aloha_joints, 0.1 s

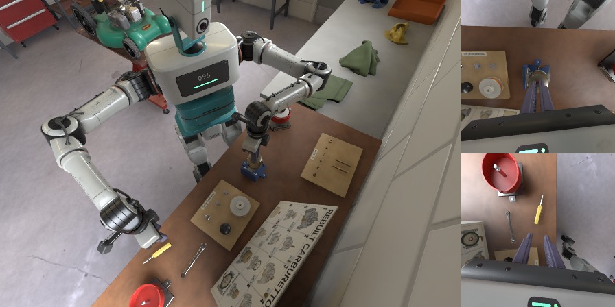R joints 115 46 -121 73 -70 84 -84, 545 -360 141, 0 0 -100, -96 -27 0, 32. L joints 90 26 -82 103 92 -98 -65, 421 73 124, 0 0 -100, -61 79 0, 9. Torso joints 396. Base. Camera 782 -146 864, -49 16 -86, 42 90 -7
[1.564, 0.452, -1.425, 1.801, 1.601, -1.709, -1.133, 0.07, 2.005, 0.804, -2.107, 1.280, -1.223, 1.462, -1.470, 0.25, 0.396, 0.000, 0.000, 0.000]

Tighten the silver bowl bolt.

[1.557, 0.449, -1.418, 1.803, 1.592, -1.717, -1.588, 0.05, 2.004, 0.805, -2.107, 1.282, -1.224, 1.459, -1.469, 0.25, 0.397, 0.000, 0.000, 0.000]
